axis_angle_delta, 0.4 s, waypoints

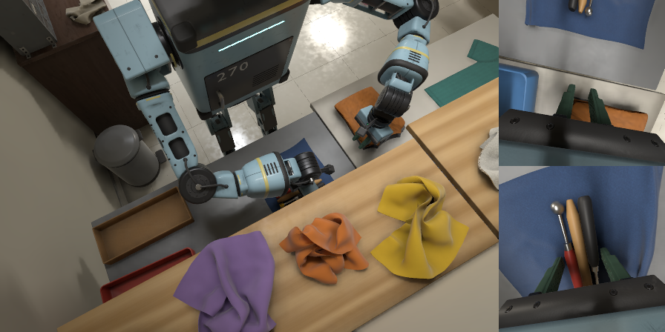R 383 18 19, 1 0 -100, 100 0 1, 64. L 354 262 100, 0 -20 -98, -100 1 0, 25. Base. Camera 610 -234 1045, -35 13 -93, 47 88 -6

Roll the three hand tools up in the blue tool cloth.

right position: 0.1 0.0 3.5; rotation: 0.51 -0.71 0.49 0.2; gripper: 6.5
left position: 0.0 0.0 0.0
base: 0.0 0.0 0.0
